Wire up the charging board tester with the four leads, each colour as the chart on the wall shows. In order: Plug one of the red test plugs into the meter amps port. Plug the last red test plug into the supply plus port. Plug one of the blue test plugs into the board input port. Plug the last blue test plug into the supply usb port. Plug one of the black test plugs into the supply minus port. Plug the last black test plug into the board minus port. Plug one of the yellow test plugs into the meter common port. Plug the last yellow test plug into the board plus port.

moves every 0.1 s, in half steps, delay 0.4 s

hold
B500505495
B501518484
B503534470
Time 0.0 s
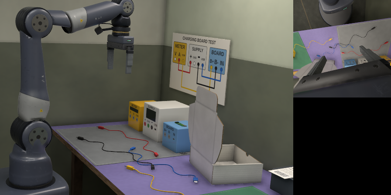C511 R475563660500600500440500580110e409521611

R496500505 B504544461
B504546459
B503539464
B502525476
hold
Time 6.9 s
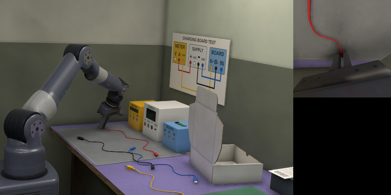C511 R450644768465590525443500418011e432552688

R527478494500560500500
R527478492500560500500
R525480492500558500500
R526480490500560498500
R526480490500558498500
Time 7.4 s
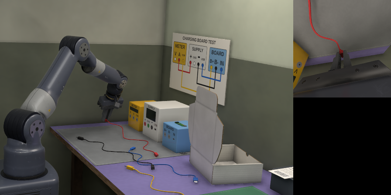C511 R456636768479591537413500450011e429544681

R528478490500560500500
R528480490500562500500
R528480488500560500500
R526480488500560500500
R526478488502560500500
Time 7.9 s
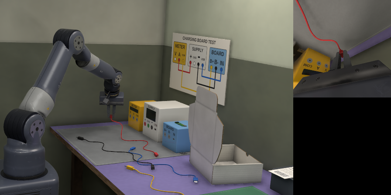C511 R463631766502591542400500504011e424538676

R526480488502560500500
R528482488500560500500
R525488492500556500500
R521490497500550500500
R516494498500536500500
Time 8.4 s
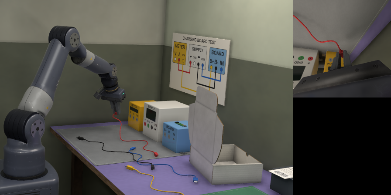C511 R470627763522591536415500552011e421537675

R510498499500522500500
R504498499502510500500
R500498498502504500500
R500498498500502500500
hold
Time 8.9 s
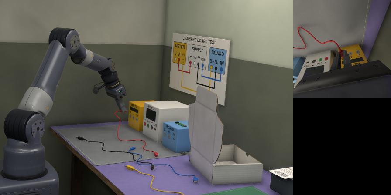C511 R476624762536591521449500586011e421539679

hold
hold
hold
hold
hold
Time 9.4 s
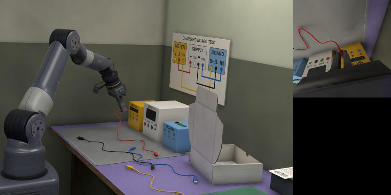C511 R477624762537591520453500588011e421540680

R496508512
R496518526
R498530538
R502534539
R510536530
R518532517
R521520511
R519508509
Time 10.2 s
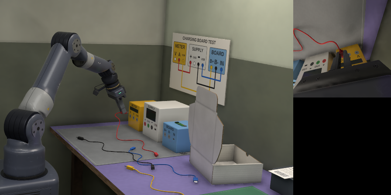C511 R477628768537591520453500588011e422544684

R515500506
R514498504
R515498506
R519498509502500498500
R521498509503500496500
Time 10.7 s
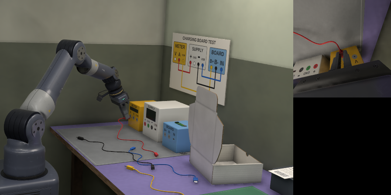C511 R481635774537591520453500588011e426551691

R521498507
R517496507
hold
hold
R515498506
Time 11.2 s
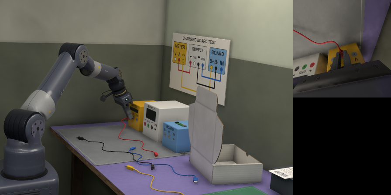C511 R485635776538591520453500588011e428554692

hold
R508498501
R499498496502500498500
R497498495
R497498495500500500500
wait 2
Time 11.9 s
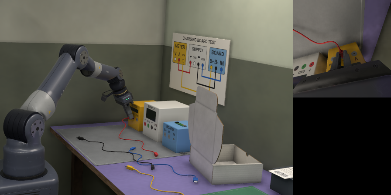C511 R485635776537591519454500589011e428555693

R499498496500500500510
hold
hold
hold
hold
hold
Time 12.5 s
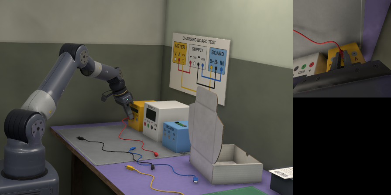C511 R485635776537591520453500588021e428554692

R491480491
R488464482500504500500
R499460453500520500500
R514468421500538500511
R527478399500552500500
R536492392500556500500
R540500389500558500500
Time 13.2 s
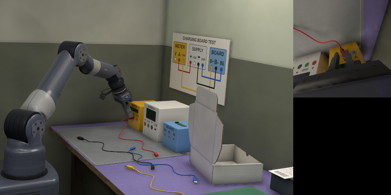C511 R483631773538591519456500590021e426549689

R543500383500562500500
R539498384500560500500
R539498388500560500500
R539498388498560500500
R539498386498560500500
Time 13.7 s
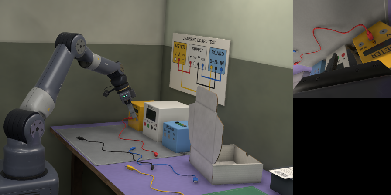C511 R491628748542591501499499600032e427543680

R537500388500560500500
R535502388500560500500
R534508392500558500500
R534514394500558500500
R528526405500554500500
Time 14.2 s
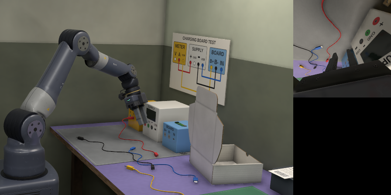C511 R503628714534591475559500581032e434539670

R521532426500548500500
R511530453498534500500
R506526475498520500500
R502516488500510500500
R499506494500506500500
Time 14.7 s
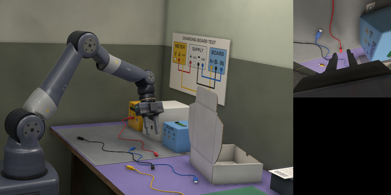C511 R512632687516591462592500539032e444542663

R498500498
hold
hold
hold
hold
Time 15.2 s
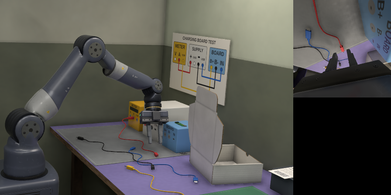C511 R513637682510591459597500524032e447544664

hold
R498498500
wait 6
R499512492500500500492
R502526486
R505536482
R505538480
R503530482
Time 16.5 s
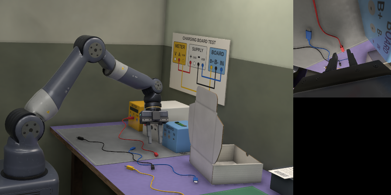C511 R513638682510591459597500524032e447544664

R500518488
R499508494
R500502498
hold
R498500500502500500476
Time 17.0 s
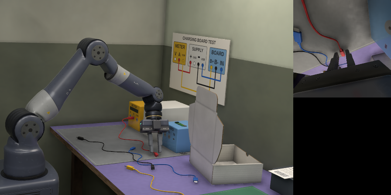C511 R514647678510590459597500524024e450546663

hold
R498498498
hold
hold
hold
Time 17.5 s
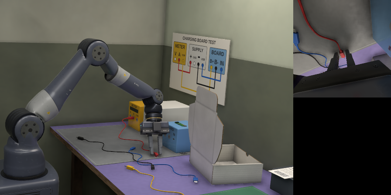C511 R514648678510591459597500524018e450547663

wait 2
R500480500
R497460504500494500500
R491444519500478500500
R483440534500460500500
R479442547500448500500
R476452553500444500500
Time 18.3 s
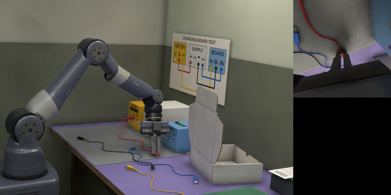C511 R515646678510591459597500524011e450546663

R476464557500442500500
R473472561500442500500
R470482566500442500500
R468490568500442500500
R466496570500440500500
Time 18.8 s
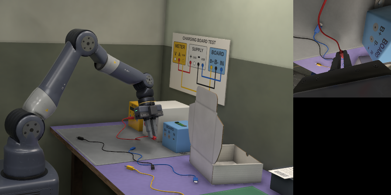C511 R510632688524591466581500559011e438537662

R465498574502440500500
R465496574502440500500
R465494572500442500500
R466490570500442500500
R466488570502440500500
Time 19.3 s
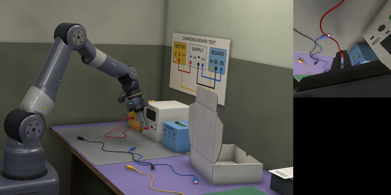C511 R502627706539591484537501593011e428533662

R470486564502444500500
R480486554500452500500
R495490536500466500500
R504496517502480500500
R505498507500488500500
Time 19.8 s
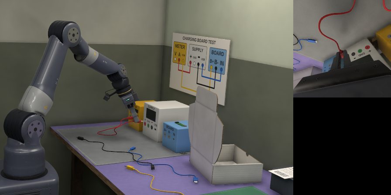C511 R492625728541591510476500597011e423531663

R504498503500494500500
hold
hold
hold
hold
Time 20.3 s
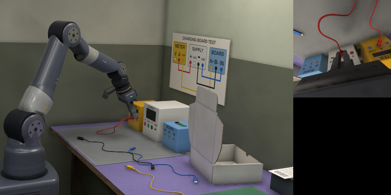C511 R491624736538591519454500589011e424532664

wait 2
R496508512
R496518528
R498530538
R500536538
R510536528
R518532517
